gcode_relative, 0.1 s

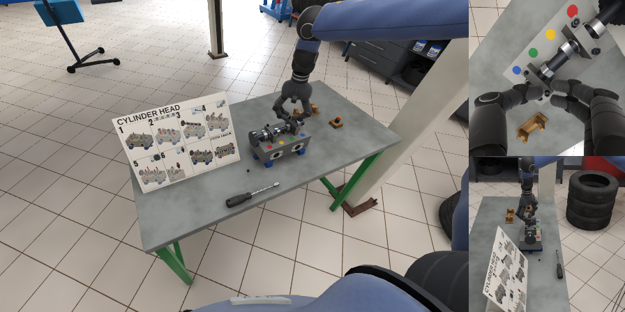R 767 -395 975, 0 0 -100, 56 83 0, 11, tips 0 -17 159, 15 16 160, -15 17 160. Base. Head -12 49. Camera 133 -24 1541, 64 -13 -76, -21 -98 0

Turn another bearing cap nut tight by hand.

G91 G1 X0.0 Y-1.6 Z-0.5 A0.1 B-0.1 C9.9 S11.1
